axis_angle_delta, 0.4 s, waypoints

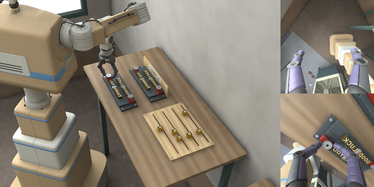R 285 -266 42, 0 0 -100, -17 -98 0, 33, tips 0 -25 146, 0 25 146. L 347 299 275, 0 0 -100, 0 -100 0, 126, tips 0 75 146, 0 -74 147. Base. Camera -1051 -837 1239, 70 21 -68, 28 -96 0

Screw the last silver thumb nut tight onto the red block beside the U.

right position: 0.0 -0.1 0.0; rotation: 0.00 0.00 1.00 49.5; gripper: 3.3; thumb: 0.0 0.0 0.0; index: 0.0 0.0 0.1
left position: 0.0 0.0 0.0
base: 0.0 0.0 0.0
